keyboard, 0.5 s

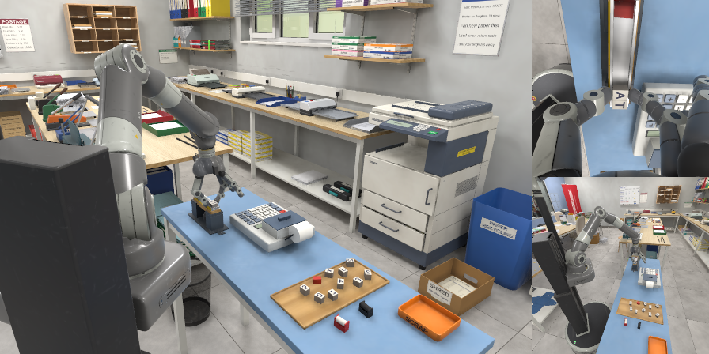R -202 581 1264, 3 100 3, 82 -4 57, 22, tips 0 -24 175, 30 110 169, 0 22 178, -30 109 169. Base. Camera 694, 0 36 93, 100 0 0

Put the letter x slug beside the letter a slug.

> d17 r39 s4 e3 z9 thumb 0 -3 0 index 0 10 -7 middle 0 3 0 ring 0 10 -8
